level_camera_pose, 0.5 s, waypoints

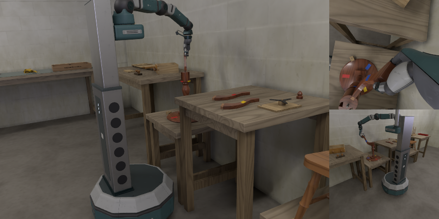R 159 139 2117, -12 76 -64, 9 65 75, 16, tips 17 24 124, 15 66 125, 7 44 68. Base. Camera 1154, -2 26 97, 100 6 0
R540535779488576436509565575016t500500500i500500500m500500500 B500500500

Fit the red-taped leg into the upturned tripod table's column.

R547528780488579440514561578039t499487500i500518500m499500505
